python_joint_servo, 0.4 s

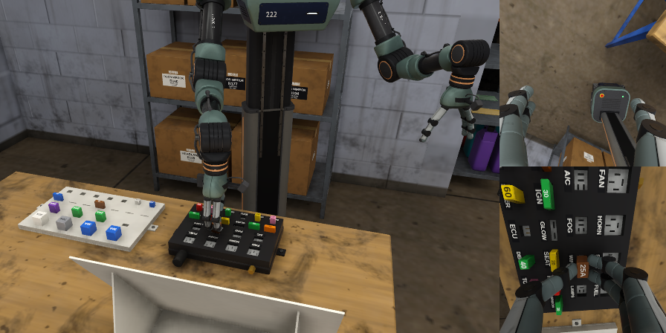R joints 29 11 57 8 -83 21, 576 -338 54, 6 -3 -100, 89 -44 6, 11, tips 0 -14 145, 12 14 146, -12 13 146. L joints 22 20 93 21 -115 91, 510 353 204, 0 0 -100, 0 -100 0, 126, tips 0 75 145, 12 -74 147, -12 -74 147. Torso joints 916. Base. Camera 1396 -466 678, -85 22 -48, 24 97 1
right.servo_j([0.507, 0.185, 0.990, 0.143, -1.444, 0.362])
right.gripper.move(0.011)
right.move_thumb(0.000, -0.014, 0.145)
right.move_index(0.012, 0.014, 0.146)
right.move_middle(-0.012, 0.013, 0.146)
left.servo_j([0.382, 0.353, 1.627, 0.363, -2.005, 1.592])
left.gripper.move(0.126)
left.move_thumb(0.000, 0.075, 0.145)
left.move_index(0.012, -0.074, 0.147)
left.move_middle(-0.012, -0.074, 0.147)
torso.move(0.916)
base.move(0.000, 0.000, 0.000)

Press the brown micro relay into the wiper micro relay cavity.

right.servo_j([0.511, 0.181, 0.946, 0.141, -1.407, 0.357])
right.gripper.move(0.000)
right.move_thumb(0.000, 0.008, 0.134)
right.move_index(0.012, -0.003, 0.138)
right.move_middle(-0.012, -0.005, 0.139)
left.servo_j([0.386, 0.350, 1.623, 0.358, -2.006, 1.590])
